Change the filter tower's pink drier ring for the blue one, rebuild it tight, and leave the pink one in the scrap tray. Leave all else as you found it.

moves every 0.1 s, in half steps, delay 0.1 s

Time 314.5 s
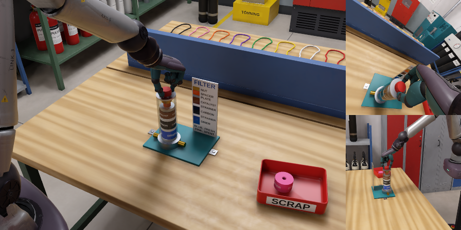C536 R487639476498600500582502557014t515527624i515566625m507545563r490542556l478542551e423534402

R494498501500628497500
R494498501501642496500
R495498504501652496500
R495498504500656497500
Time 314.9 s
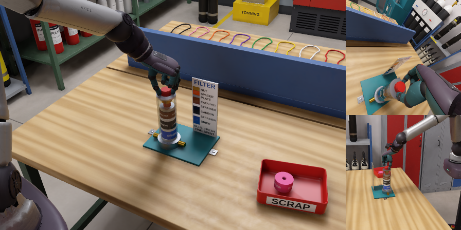C536 R487639475499600500599501490014t515527624i515566625m507545563r490542556l478542551e408545417

R495498504500658497500
R495500504498658499500
R495500504498626499500
Rt506519494r500501500
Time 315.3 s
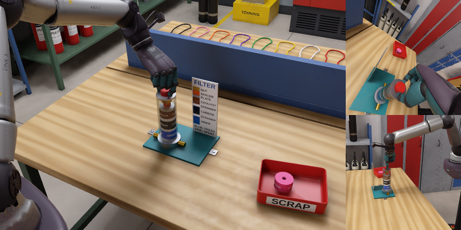C536 R486639476500600501561500421014t514527624i515566625m507545563r490542556l478542551e412561432

R499498502500538500500
R499498502500514500500
R502498501
R502498501500502500500
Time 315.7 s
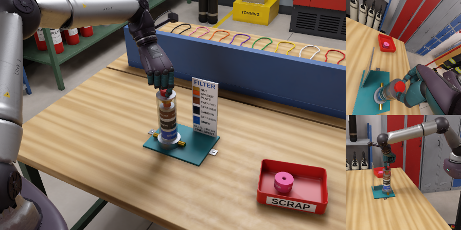C536 R485639476500600500548500412014t517527624i515566625m507545563r490543556l478542551e415565434

hold
hold
Rt503517495i502483495
R503498502501490498500t501508498i501492498
R504498501501450498500t500499500i500501500
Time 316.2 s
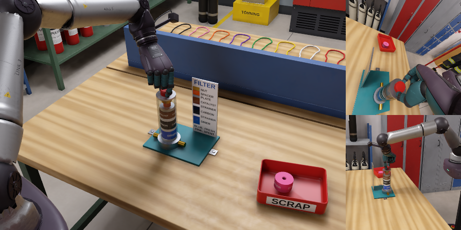C536 R486639476500600500547500412014t516527624i515566625m507545563r490543556l478542551e415565434

R504498501500406500500t500497500i500502500
R504498501500370500500t501496500i501504500
R501500498500352500500t500493500i501506500m500499504r500499502l500499501
R500500497500344500500t499493500i500506500m500499506r500500504l501498505
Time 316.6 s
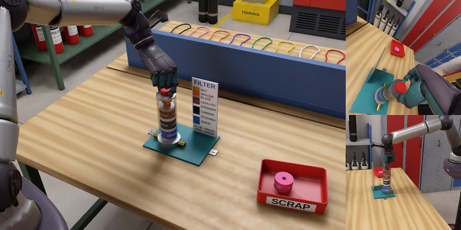C536 R487639476500600500582500443020t517523624i515570625m507545563r490543556l478542551e408554426

R498500499500342500500t499496500m500500506r500499504l500499504
R498500499501350498500t499499500m500500506r500497504l501499506
R497500500501362498500m500499505r500498504
R497498500503376500500m500499504r500499505l501499504
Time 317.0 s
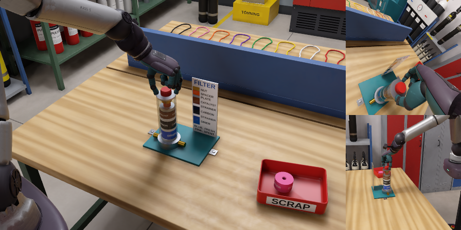C536 R487640476499600499598502520027t515518624i515575625m507544571r490540561l479540557e413539410

R499496502503390500500l500500502
R499496502504400498500e630468412
R500496503504406498500i501499500e632484416
R500496503503410500500
